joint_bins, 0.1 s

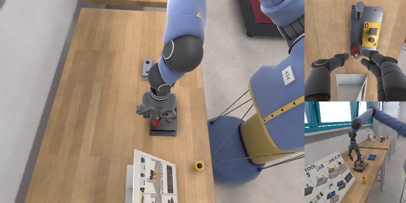R joints 125 18 -113 113 -67 26 11, 654 22 116, 0 0 -100, -99 14 0, 34, tips 0 -29 177, 15 27 178, -15 28 178. Torso joints 557. Base. Camera 728 305 801, -8 -45 -89, -99 11 4

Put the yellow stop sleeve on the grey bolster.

130 127 132 129 126 131 132 70 128 128 128 128 128 128 128 128 128 128 128 128 128
